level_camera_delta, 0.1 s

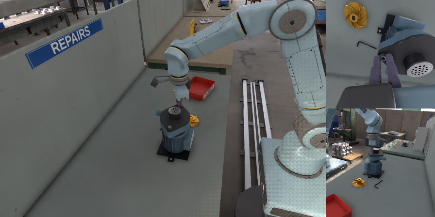R 37 464 653, -1 100 -1, 15 -1 -99, 11. Camera 648, -3 61 79, 100 6 0

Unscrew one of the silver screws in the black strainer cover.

R499500500500446500497
